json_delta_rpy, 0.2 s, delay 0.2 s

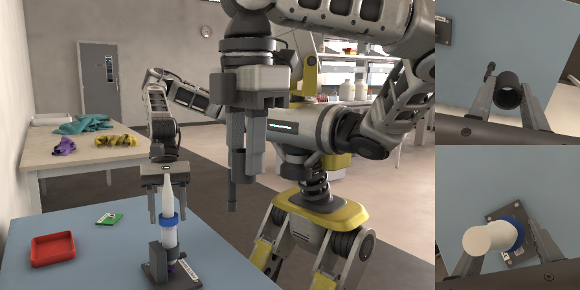R 445 -27 910, 20 46 -87, 92 -40 0, 56. L 484 261 1104, 0 0 -100, 15 99 0, 32. Base. Camera 755 553 1208, -60 -77 -20, -79 61 0

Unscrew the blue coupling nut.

{"right": {"position": {"x": -0.6, "y": 0.8, "z": -0.2}, "rotation": {"roll": 0.0, "pitch": 0.4, "yaw": -14.8}}, "left": {"grip": 0.17}}
